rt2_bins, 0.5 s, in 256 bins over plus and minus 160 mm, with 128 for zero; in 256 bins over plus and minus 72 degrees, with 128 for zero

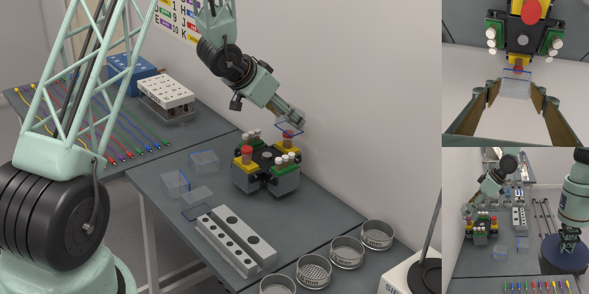R 782 307 210, 70 1 -71, -1 100 1, 75. Camera -90 -620 913, 48 69 -54, 82 -57 1

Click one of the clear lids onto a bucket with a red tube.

0 129 128 126 128 128 128 158
